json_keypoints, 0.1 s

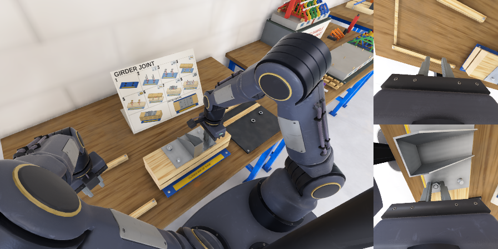R 383 -109 108, 0 0 -100, 100 -1 0, 20. L 376 326 171, 0 0 -100, 35 -94 0, 29. Base. Camera 33 234 760, 54 -36 -76, -52 -85 3
{"right": {"points": [382.5, -109.4, 227.7, 362.6, -109.0, 107.6, 403.1, -109.5, 107.7]}, "left": {"points": [376.6, 326.8, 291.1, 384.9, 303.4, 171.1, 368.0, 349.4, 171.0]}, "base": [0.0, 0.0, 0.000]}

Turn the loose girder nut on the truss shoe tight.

{"right": {"points": [381.7, -109.4, 227.2, 371.7, -109.3, 107.2, 391.8, -109.9, 107.2]}, "left": {"points": [376.2, 326.4, 291.2, 384.6, 303.2, 171.3, 367.7, 349.2, 171.2]}, "base": [0.0, -0.1, 0.000]}
